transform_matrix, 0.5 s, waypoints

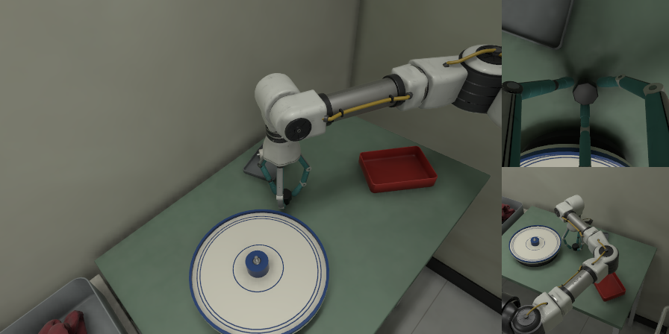R 683 -75 22, 0 0 -100, -100 -8 0, 40, tips 0 -26 199, 22 14 199, -23 13 199. Base. Camera 321 304 667, 55 -44 -71, -70 -70 -11
matrix: 0.084 -0.996 0.000 0.683 -0.996 -0.084 -0.001 -0.075 0.001 0.000 -1.000 0.022; gripper: 0.040; thumb: 0.000 -0.026 0.199; index: 0.022 0.014 0.199; middle: -0.023 0.013 0.199
base: 0.000 0.000 0.000

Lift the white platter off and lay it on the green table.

matrix: 0.088 -0.996 0.002 0.679 -0.996 -0.088 -0.002 -0.068 0.002 -0.002 -1.000 0.072; gripper: 0.059; thumb: 0.000 -0.036 0.200; index: 0.031 0.018 0.200; middle: -0.032 0.018 0.199
base: -0.001 0.000 0.000
